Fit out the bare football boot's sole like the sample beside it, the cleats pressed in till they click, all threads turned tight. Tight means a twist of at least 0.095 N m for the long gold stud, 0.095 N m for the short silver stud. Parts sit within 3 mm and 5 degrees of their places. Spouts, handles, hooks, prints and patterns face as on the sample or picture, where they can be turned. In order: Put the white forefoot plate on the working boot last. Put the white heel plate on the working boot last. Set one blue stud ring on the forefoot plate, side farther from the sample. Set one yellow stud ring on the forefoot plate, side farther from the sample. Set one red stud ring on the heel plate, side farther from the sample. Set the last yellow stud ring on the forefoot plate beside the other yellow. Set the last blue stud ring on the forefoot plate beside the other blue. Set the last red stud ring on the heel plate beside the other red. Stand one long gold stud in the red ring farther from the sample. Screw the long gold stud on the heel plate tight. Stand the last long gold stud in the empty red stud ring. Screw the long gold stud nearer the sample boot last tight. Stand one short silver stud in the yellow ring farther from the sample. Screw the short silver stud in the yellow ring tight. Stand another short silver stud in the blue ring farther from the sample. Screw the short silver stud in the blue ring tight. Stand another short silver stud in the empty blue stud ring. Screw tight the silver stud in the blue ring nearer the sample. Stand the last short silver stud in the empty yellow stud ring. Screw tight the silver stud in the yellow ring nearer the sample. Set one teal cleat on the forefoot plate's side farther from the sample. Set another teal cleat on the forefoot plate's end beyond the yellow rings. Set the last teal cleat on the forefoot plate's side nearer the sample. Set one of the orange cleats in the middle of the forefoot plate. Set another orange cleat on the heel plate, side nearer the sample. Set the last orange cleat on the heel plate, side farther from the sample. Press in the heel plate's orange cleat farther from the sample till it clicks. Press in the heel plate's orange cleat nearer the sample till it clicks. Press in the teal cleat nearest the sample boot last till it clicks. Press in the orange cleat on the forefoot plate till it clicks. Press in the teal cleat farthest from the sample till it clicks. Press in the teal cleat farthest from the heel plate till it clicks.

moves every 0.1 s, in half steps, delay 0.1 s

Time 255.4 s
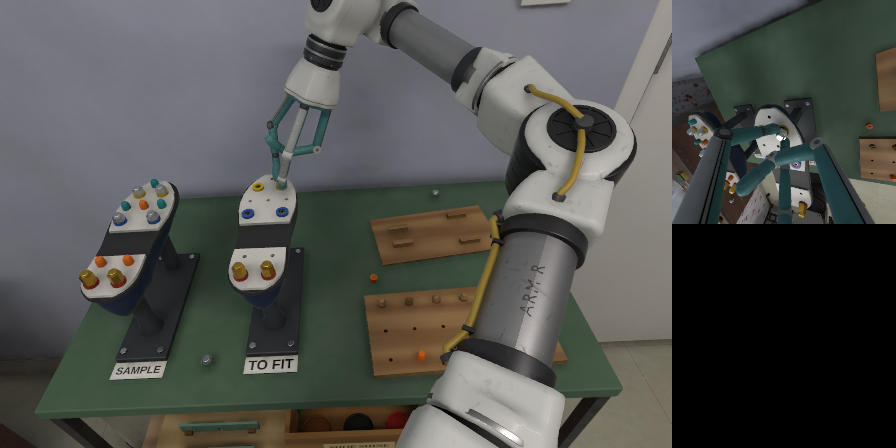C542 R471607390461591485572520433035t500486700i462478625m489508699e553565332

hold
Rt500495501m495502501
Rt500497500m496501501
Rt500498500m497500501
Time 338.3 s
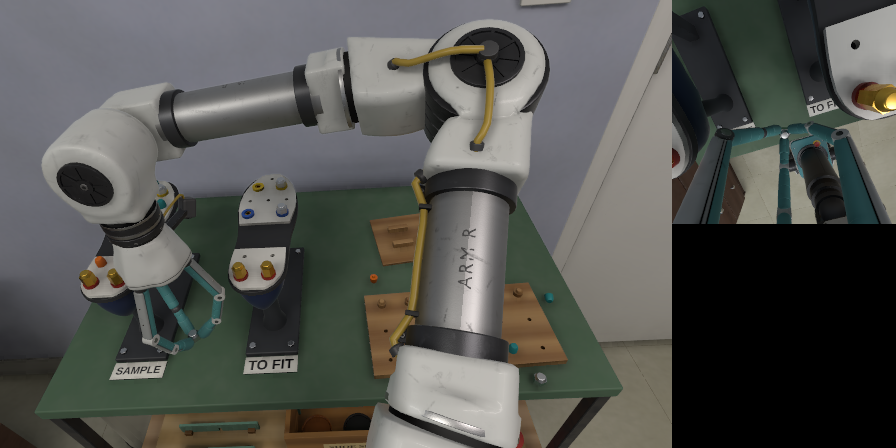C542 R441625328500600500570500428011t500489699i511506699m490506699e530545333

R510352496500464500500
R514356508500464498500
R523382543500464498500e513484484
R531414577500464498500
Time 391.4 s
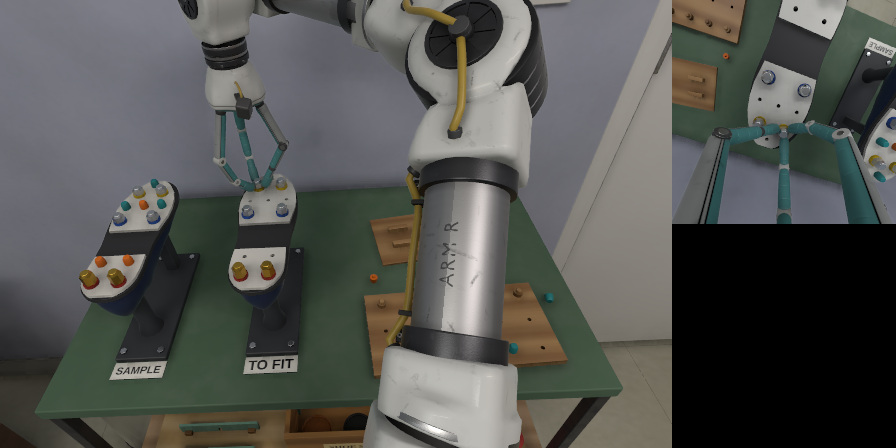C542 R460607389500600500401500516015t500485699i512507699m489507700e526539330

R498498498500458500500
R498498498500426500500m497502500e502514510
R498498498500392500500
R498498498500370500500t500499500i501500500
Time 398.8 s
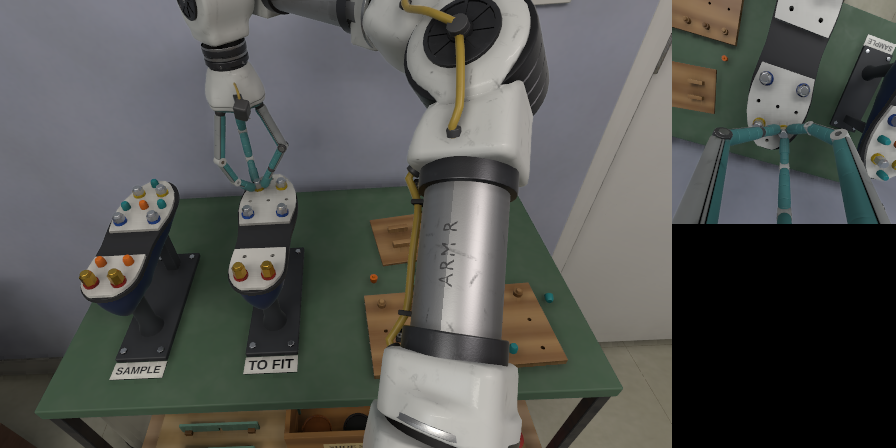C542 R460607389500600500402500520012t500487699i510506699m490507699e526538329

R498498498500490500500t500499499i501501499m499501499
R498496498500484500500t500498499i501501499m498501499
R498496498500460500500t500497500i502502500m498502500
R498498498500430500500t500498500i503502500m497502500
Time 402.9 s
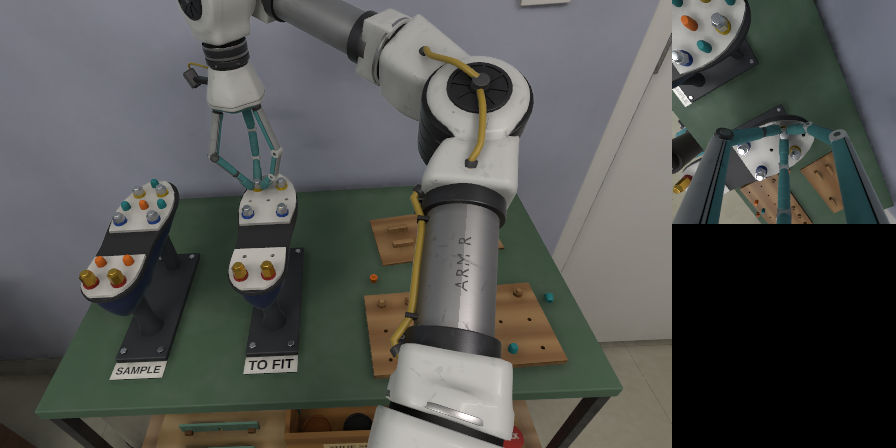C542 R460607389500600500588500547011t500489699i509505699m489507699e530555339

R498496496500614498500
R498496496502582500500
Rt500516494i478489490m520487491
Rt500518493i475488488m523485489
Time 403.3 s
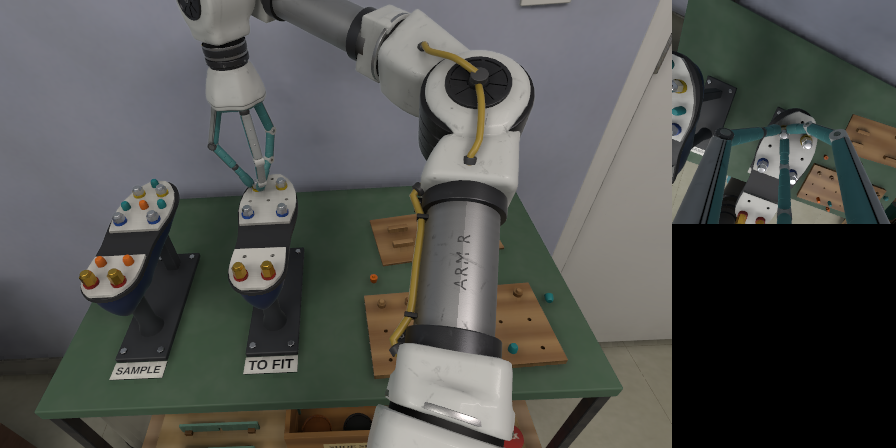C542 R460607389500600499599500487011t500489699i510505700m490507699e530554338

Rt500520492i472486487m525483488
Rt500521492i471486486m526482487
Rt500518493i474487487m523483488
R498496498500518500500t500521492i471486486m526482487e496494500
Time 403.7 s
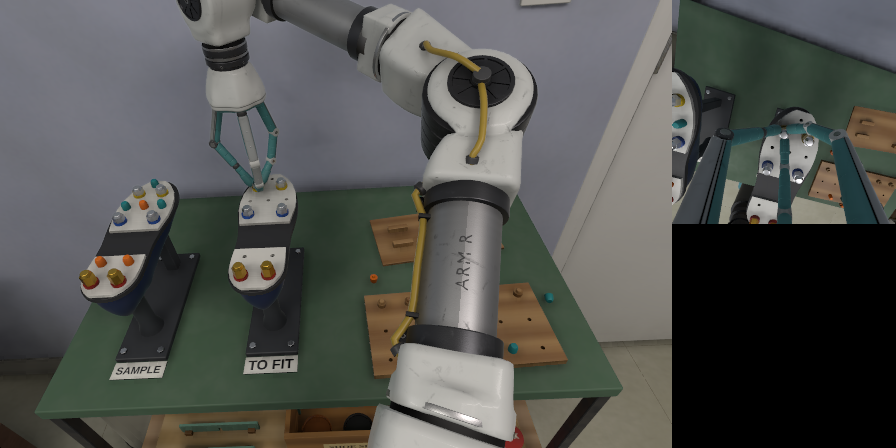C542 R460607389500600500598500479010t500489699i510505699m490507699e530554338

R498496498500552500500
R496496498500590500500t500517493i475488488m522484489
R496496496500620500500t500514495i479491491m518486492
R496496498500632500500
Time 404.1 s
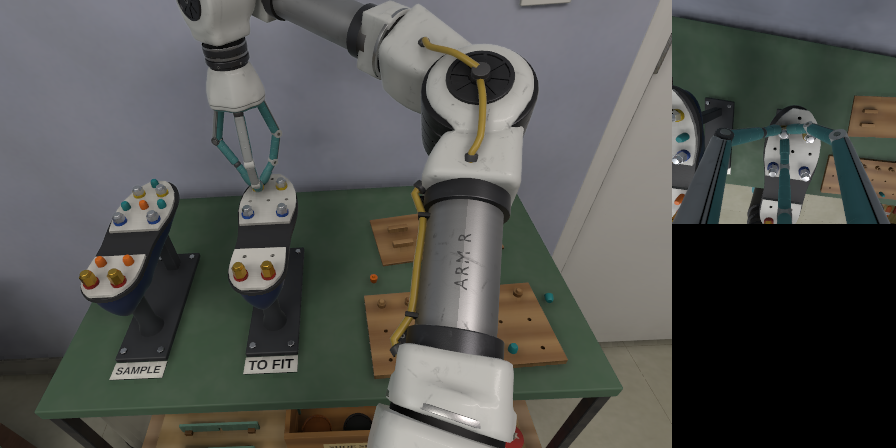C542 R460607389500600500591500459010t500489699i510505699m490507699e530552337

R496494498500632500500i478491490
R498496498500606500500t500515495i475492490m517482491
R498496498500568500500t500517494i470491488m518479490
Rt500520492i467492486m518475488
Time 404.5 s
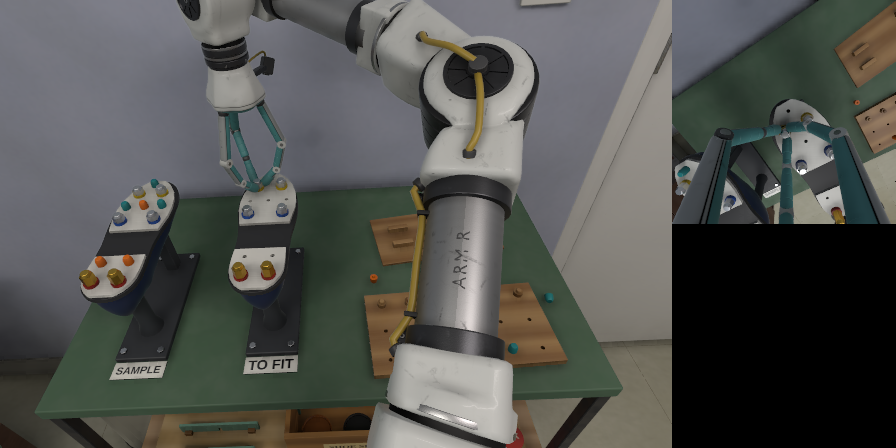C542 R459607389500600500544500410012t500489699i512503700m493510699e529550336

Rt500521492i466494485m519473487
Ri466496486m519472487
Rm518470487
Rt500515494i477492490m518483491
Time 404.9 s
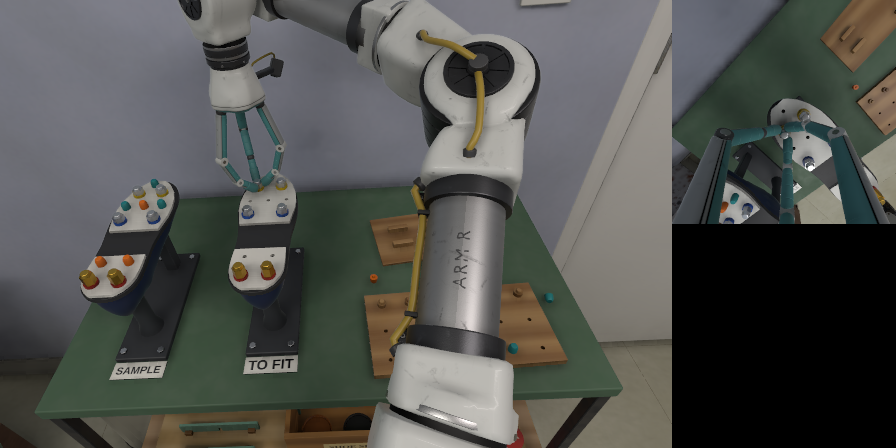C542 R460607389500600499531499405011t500489699i511501699m493511699e530550336

R496494496t500505498i491499497m505492497
Rt500499500i500501500m499500500e496494498
Rt500499500i500501500m498500500
Rt500499500i500501500m497501500
Rt500499500i500502500m497501500
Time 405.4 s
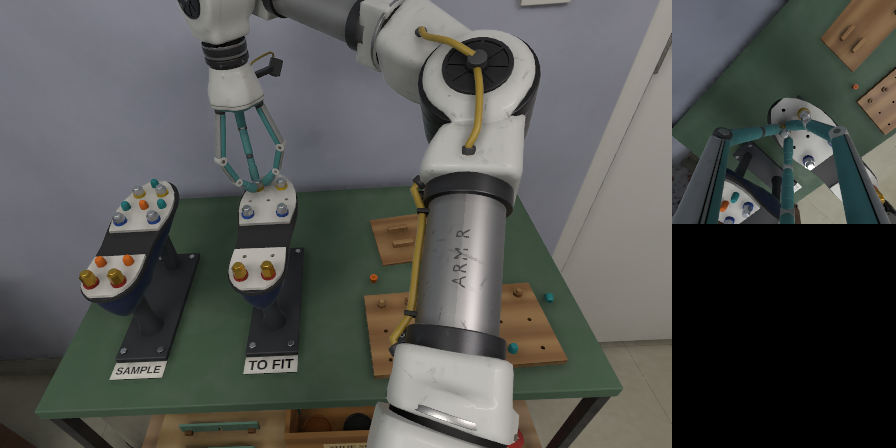C542 R459607389500600500531500405016t500486699i515501700m492512699e529549335

Rt500496500i503505499m495501500
Rt500495500i503507499m495499500
Rt500497500i502508499m495498500
Ri500504500m497497500
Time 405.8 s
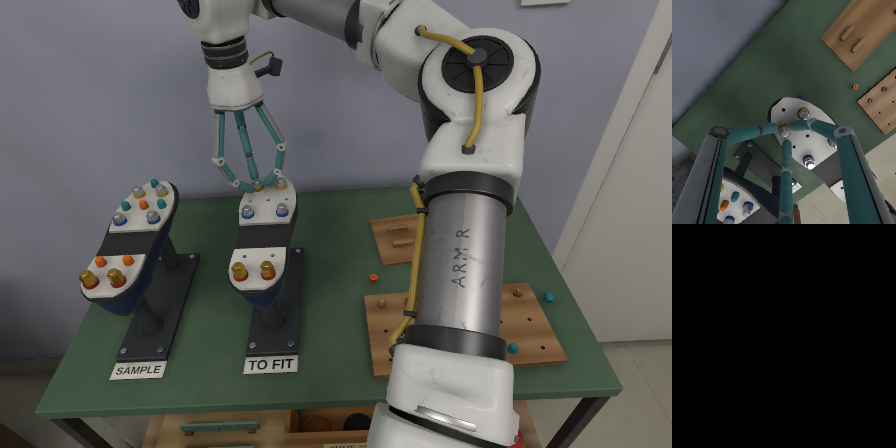C542 R459606389500600500531500405024t500482699i517507699m487512699e529548335

hold
Rm499499500
Ri499499500
hold
R498496498
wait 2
R500498498
R502500500
hold
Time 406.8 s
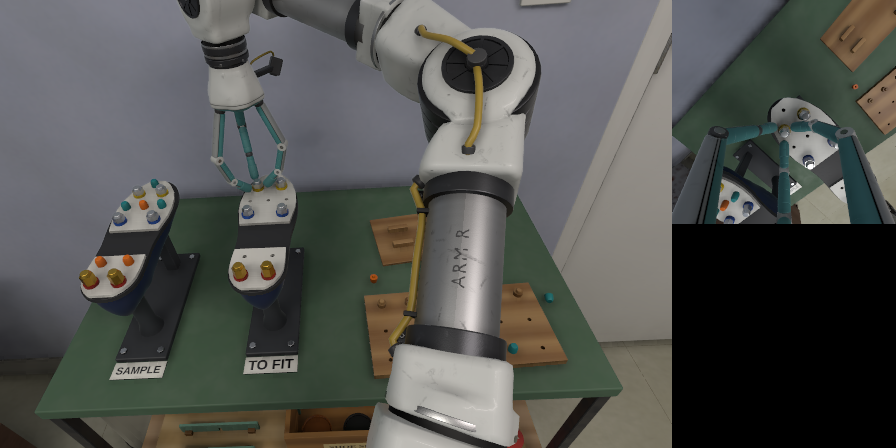C542 R460606389500600500531500405025t500481699i516509699m484510699e529548335

hold
hold
hold
R498498498500518498500
R498498498500534498500
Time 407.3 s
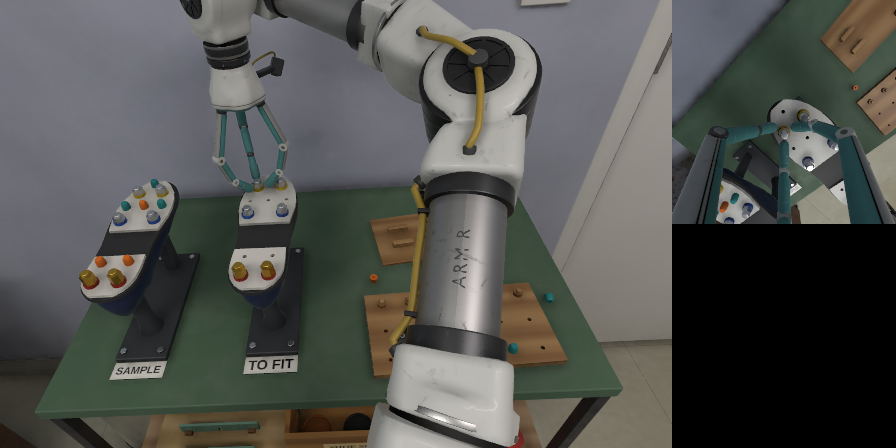C542 R460607390500600500531500405025t500481699i516509699m484510699e530548335

R498498496500550498500
R498496496502552500500
R498498496502540500500
hold
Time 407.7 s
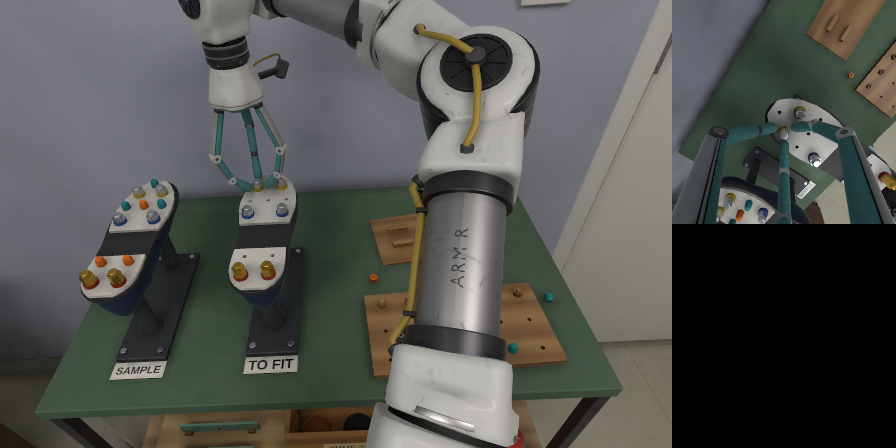C542 R460607389501600500510500400025t500481699i516509699m484510699e529548335

R498498498
hold
hold
R496498496500502500500t500502500i498499500m502499500
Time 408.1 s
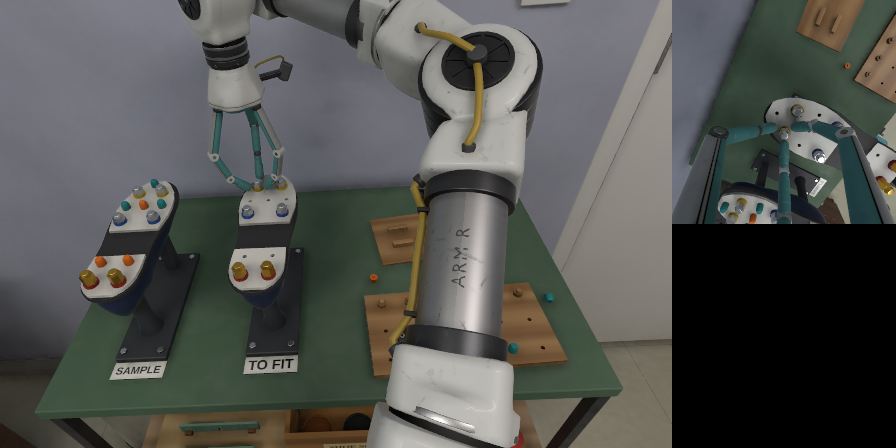C542 R460607389501600500500500400025t500481699i516509699m484510699e529547334

R496498496500506500500t500504500i496498500m504497500
R496498496500508500500
R496498498500510500500t500504500i496498500m504497500
R498498498500510500500t500504500i496498500m504498500
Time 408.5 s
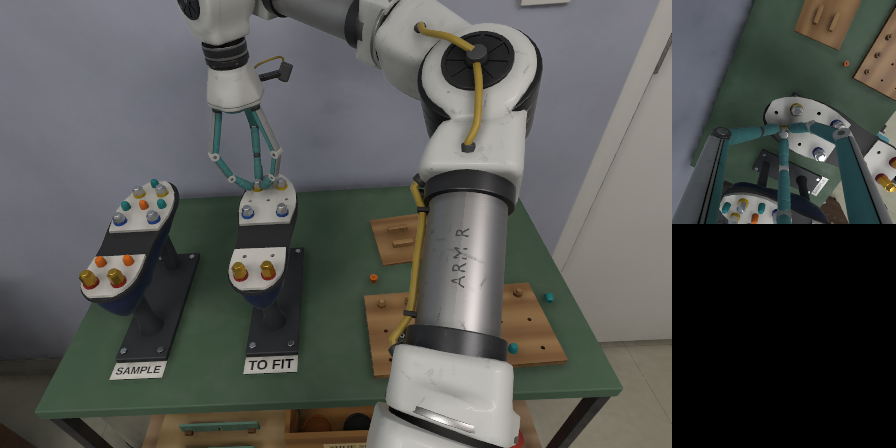C542 R460607389500600500497500400016t500485699i513507699m488507699e529547334

R498498498500512500500t500504500m504498500
R498498498500524500500t500501500i498499499m502499499
R498498498500538500500t500508497i489494495m512493495
R498498498500550500500t500516493i479488490m521487489
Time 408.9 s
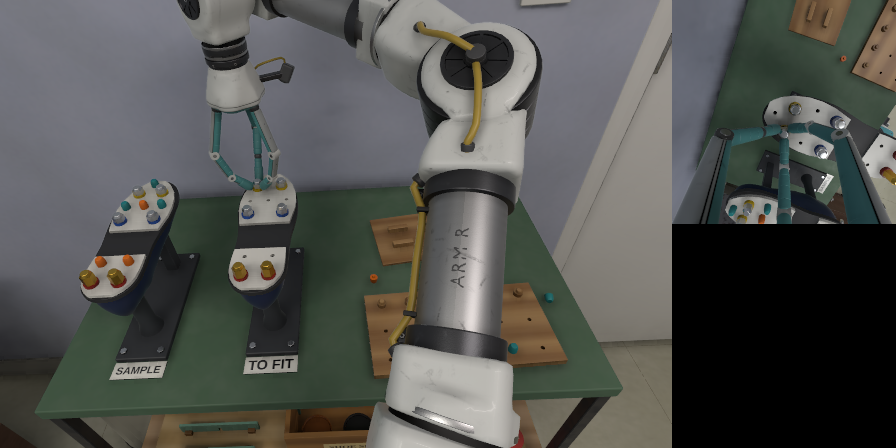C542 R460607389500600500488500401013t500488699i512506699m489507700e529547334

R498496498500556500500t500521491i472486487m527483486
R498496498500558500500m525482487
R500496496500558500500t500519492i471488487
R500496496500558500500i470490487m522480488
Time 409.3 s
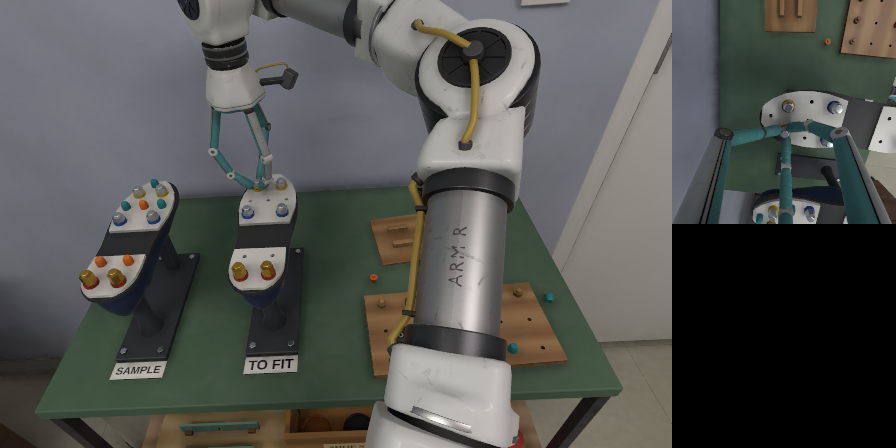C542 R459607389500600500459500409010t500489698i513503699m493509698e529546334

R500496496500556500500i469492487m520478488
R500496496500540498500
hold
Ri468494487m519477488
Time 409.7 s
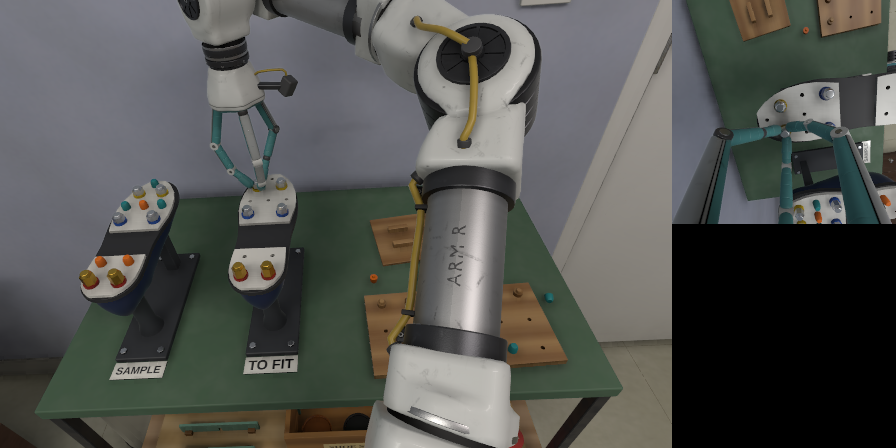C542 R460607390500600500436500423011t500489698i513503699m493509698e529545333

R500496496500504500500
Ri468495487m518476488
hold
Ri467495487m518475488
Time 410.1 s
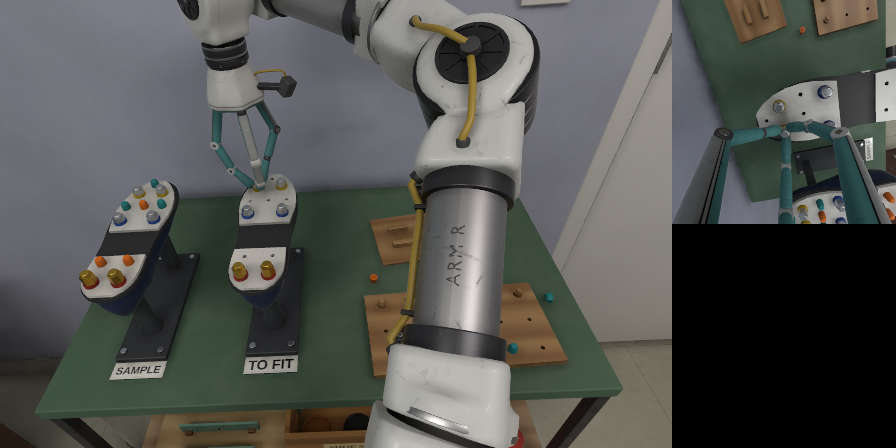C542 R460607389500600500434500425010t500489698i512503699m493508699e528545333

R500496496500508500500
R498496496500522500500
R498496496500536500500e492492498
R498496496500544500500t501519493m520475487
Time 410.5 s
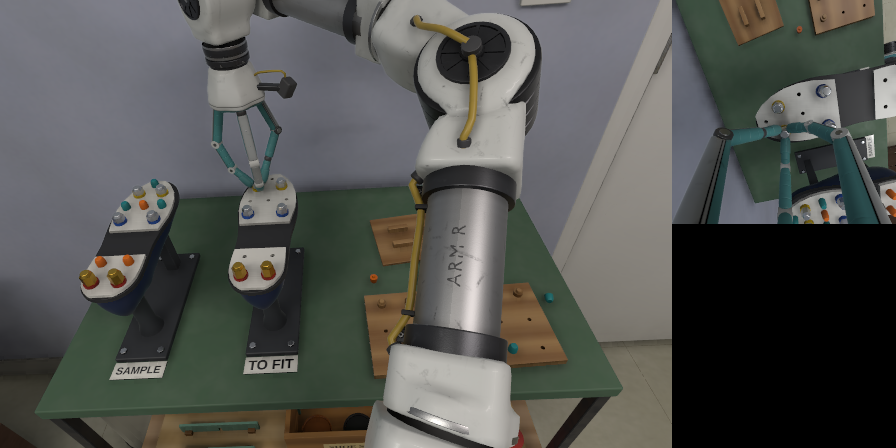C542 R460607389500600499430500429010t500489698i512504699m492507699e529545333

R498496496502538500500
R498496496502526500500t501519493i467496487m519474487
hold
hold
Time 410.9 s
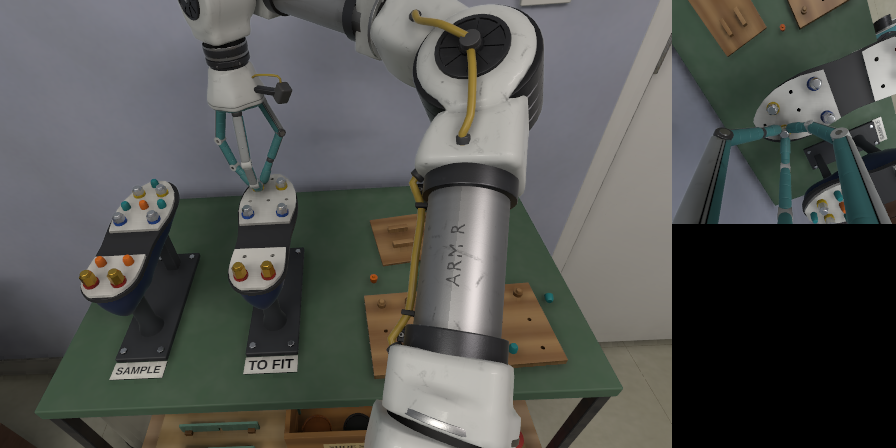C542 R460607389500600500418500443010t500489698i512504699m492507699e528543332

hold
Rt501519493i466497487m518473487
Rt501515494i477493491m517484491
Rt500505498i491499497m505493497
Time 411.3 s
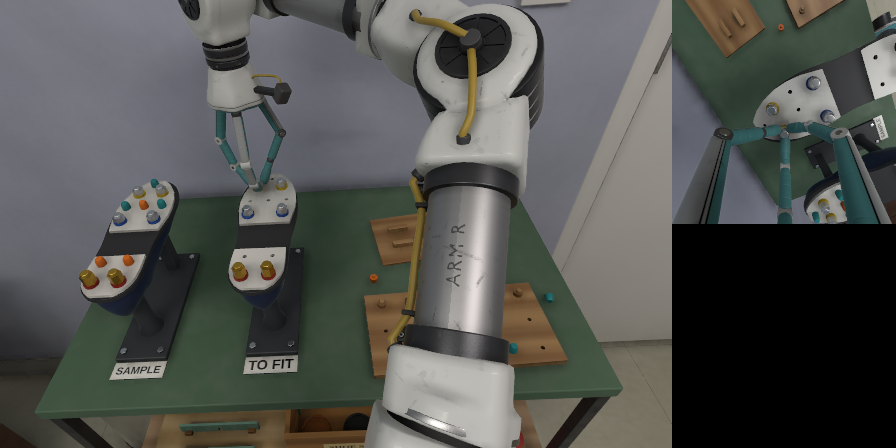C542 R460607389500600500417500444011t500489698i512504699m491507699e528543332

Rt500499500i500501500m499500500
Rt500499500i501501500m499500500
Rt500499500i501502500m498500500
Rt500498500i501502500m498500500
Rt500497500i502503500m497501500
hold
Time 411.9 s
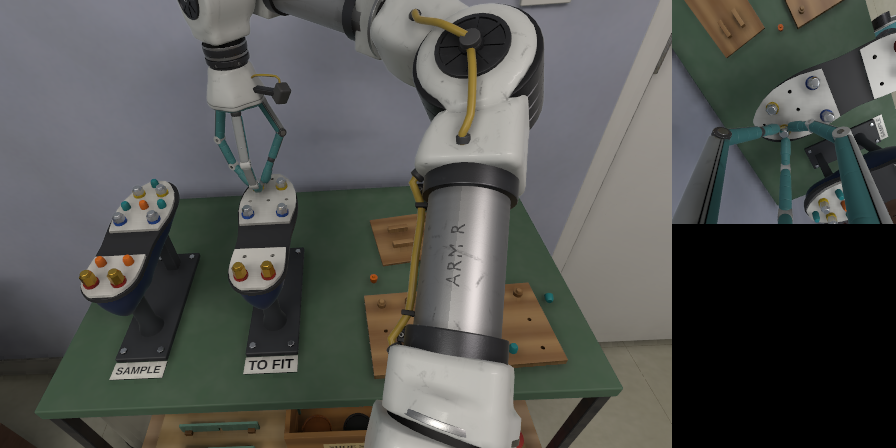C542 R460607389500600500417500444016t500486699i514505699m489509699e528543332

Ri501501500m497501500
Rt500499500i500501500m497500500
R500494498i500502500
R506476496500502500500t500499500
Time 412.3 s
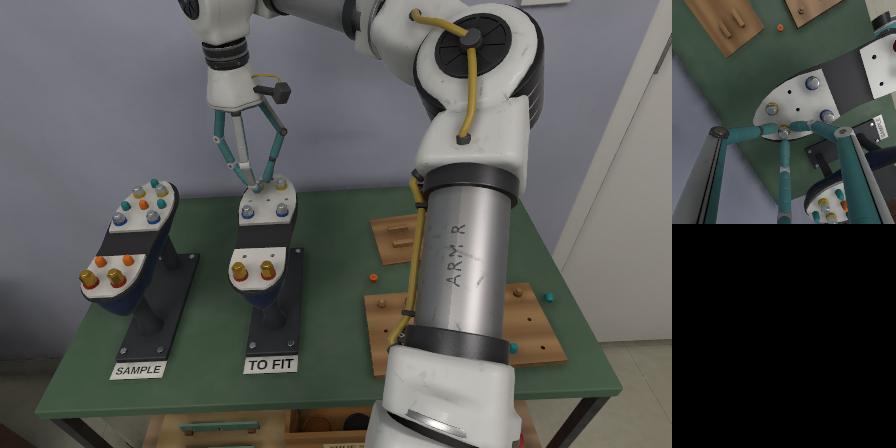C542 R460607389500600500417500444022t500483699i516508699m485510699e528543332

R518458493500504500500t500499501m499500500
R549448484500510502500
R583452473500516504500
R613464466500520506500
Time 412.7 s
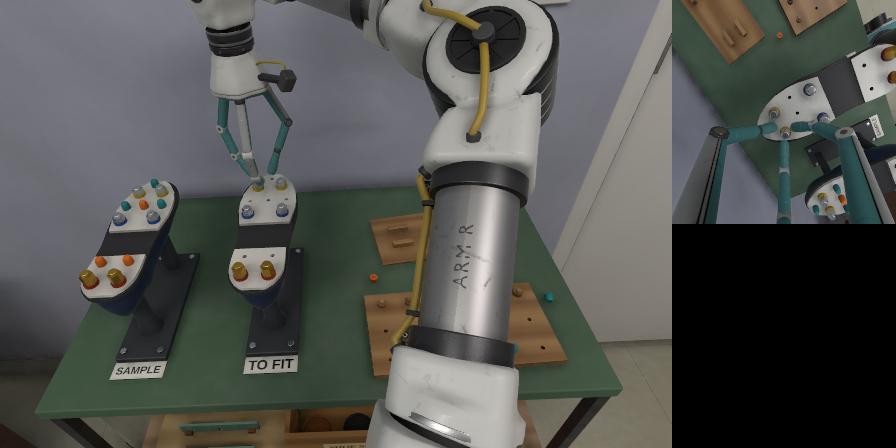C542 R464601388500600500415500447024t500482700i516509699m484510699e530541330

R631476461502522508500
R636492459502524508500
R638502459500524508500e626526434
R636516459500524508500e621532430
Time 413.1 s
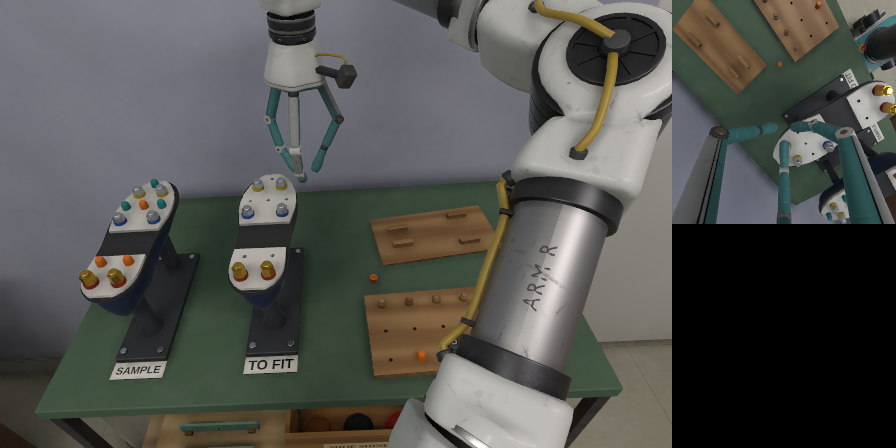C542 R484598382495600501410496458024t500482700i516509699m484510699e549541322

R636526459498524506500
R632536459498524506500
R629542460498524506500
R627546460498524508500
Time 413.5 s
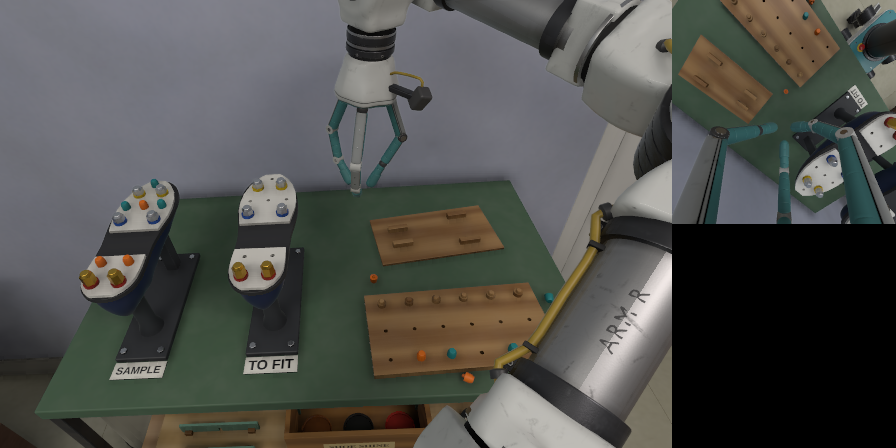C542 R506602376491600502405492470024t500482700i516509699m484510699e568547310

R629546460500524508500e597582427
R629548460498524508500e589590429
R629548460498524508500e579588427
R629550460498524508500e569580420
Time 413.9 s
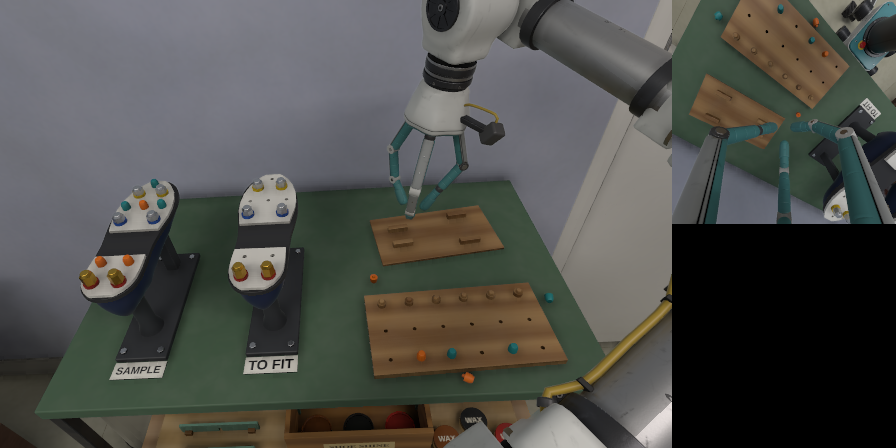C542 R527610370486599503402487483024t500482700i516509699m484510699e584558298

R629548460498524506500
R629546460498524506500
R627548460498524508500
R629550462496524508500
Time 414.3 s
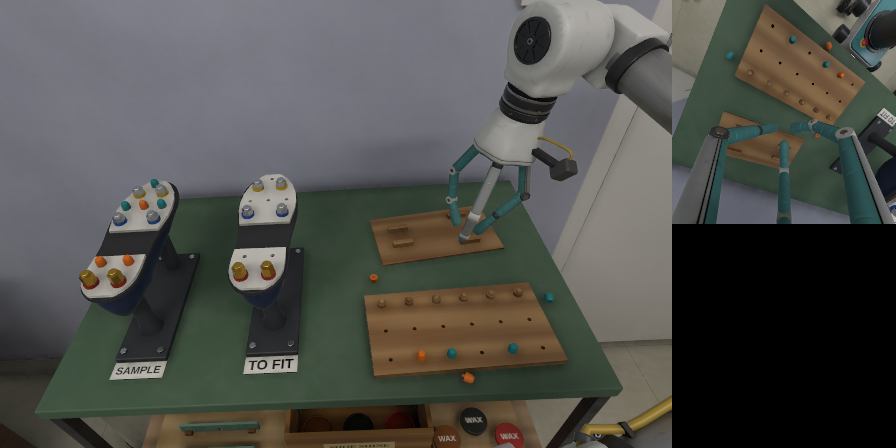C542 R547618364482598504402482496024t500482700i516509699m484510699e594571285

R629548460496524508500
R629548460496522508500
R625552462496522508500
R615560464496522506500
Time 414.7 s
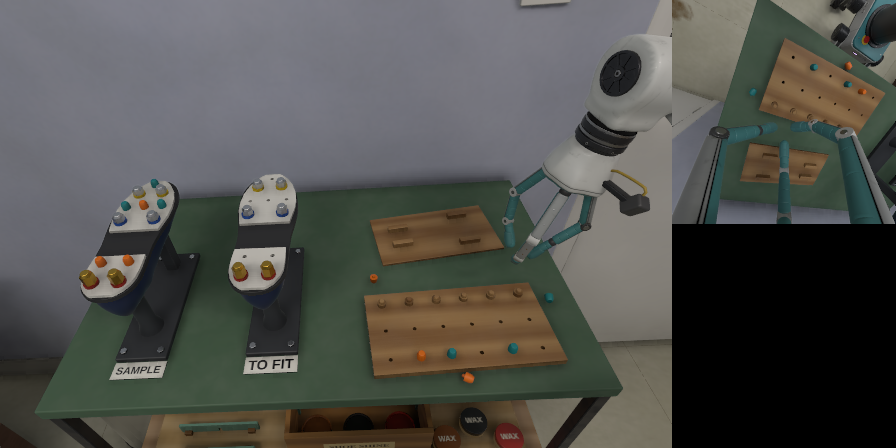C542 R568626359477597505403477509024t500482700i516509699m484510699e600583273

R601568468496520506500
R571568476498516504500
R541562485
R514542492
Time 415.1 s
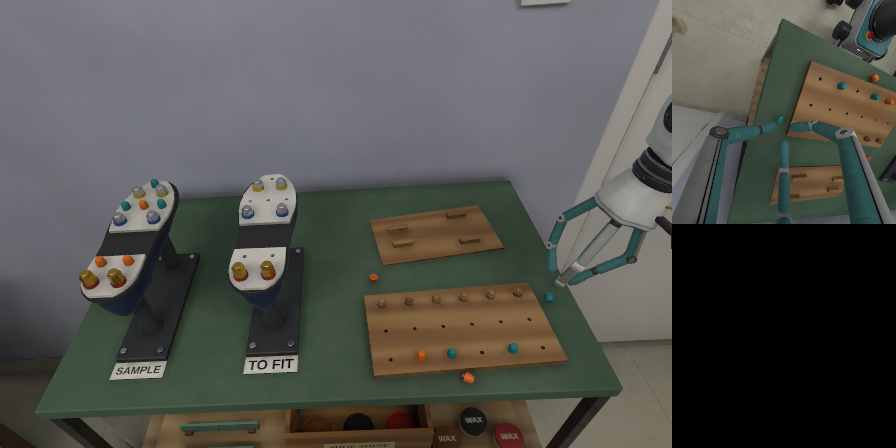C542 R583637354474596505406474520024t500482700i516509699m484510699e602591265

hold
hold
hold
R498498498
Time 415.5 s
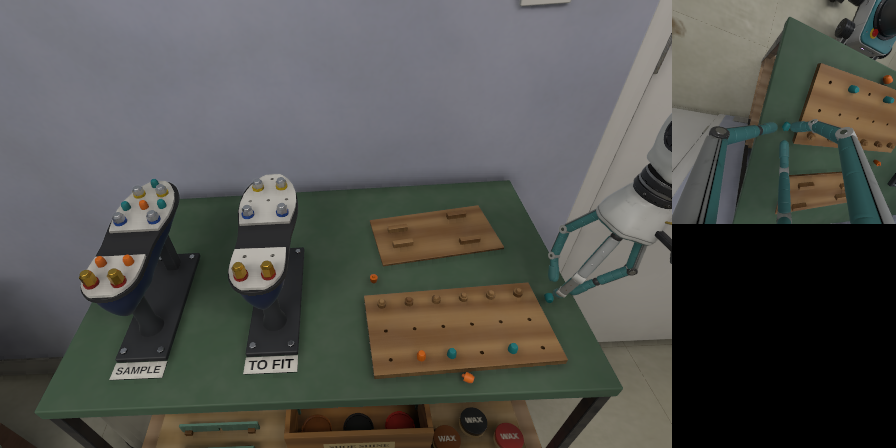C542 R585641354474597506406474521024t500482700i516509699m484510699e602593262

hold
Rt500521494i501501500m499500500
Rt500526490
Rt500525489
Rt500524486
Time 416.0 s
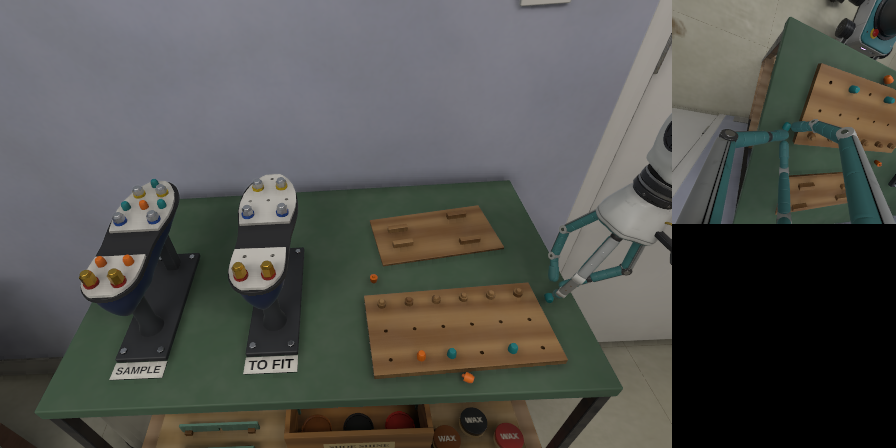C542 R585642354474597506406474521017t500505691i517510699m483510699e602593262

Rt500523485
Rt500521484
Rt500520482
Rt500517483
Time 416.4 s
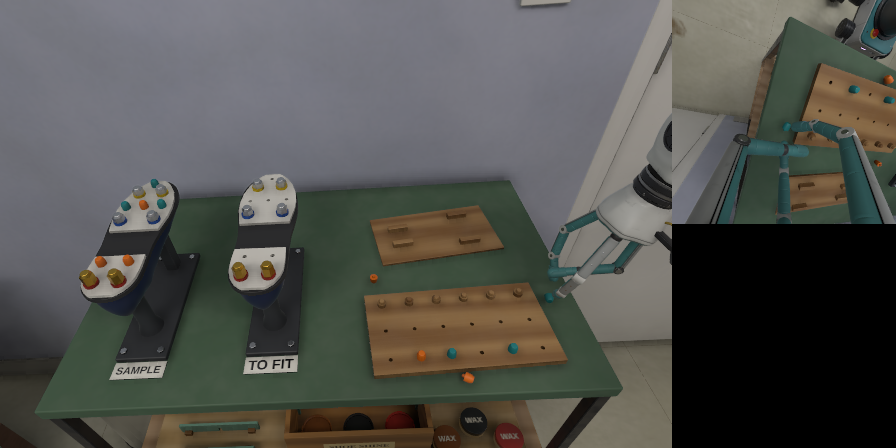C542 R585642354474597506406474521037t500535671i517510699m483510699e602593262

Rt500515486
hold
hold
hold
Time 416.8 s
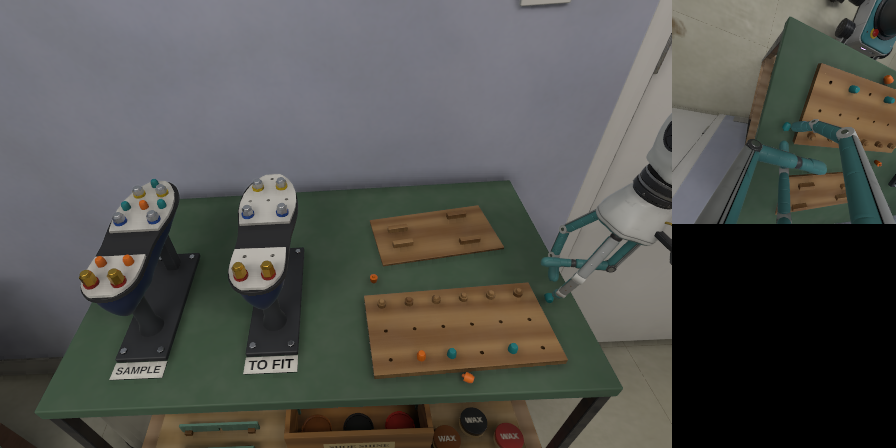C542 R585642354474597506406474521049t500553654i517510699m483510699e602593262

R494512498
R490528498500502500500
R490540498
R492538500
R494526498
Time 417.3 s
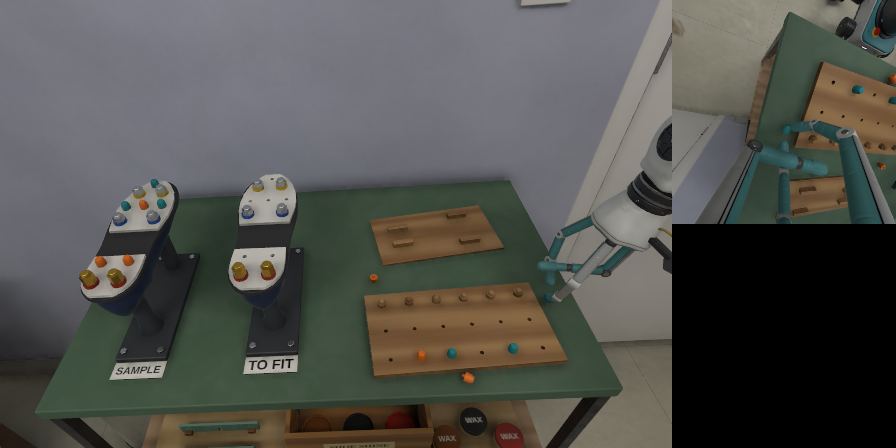C542 R584645354475597505406474522049t500553654i517510699m483510699e602594262

hold
hold
hold
Rm499500500
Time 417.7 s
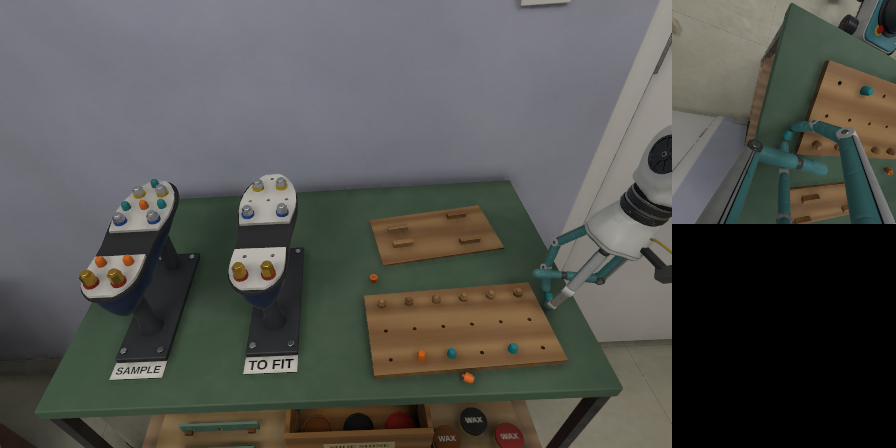C542 R583649354474597506406474522049t500553654i517510699m483510699e602595261

Rm499501500
Ri496498499m502499501
Rm504498499
Rm505497499
Ri497498500
Rm503498499
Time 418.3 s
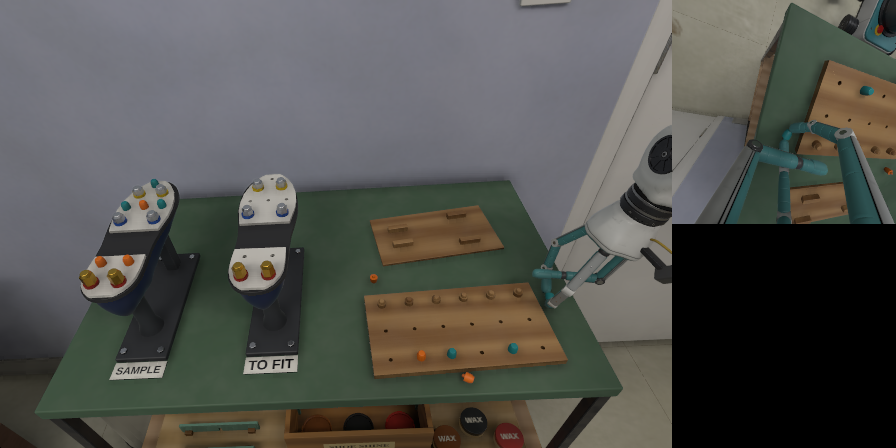C542 R583649354474597506406474522045t500553654i514508698m486508699e602595261

Rm504498499
hold
hold
hold
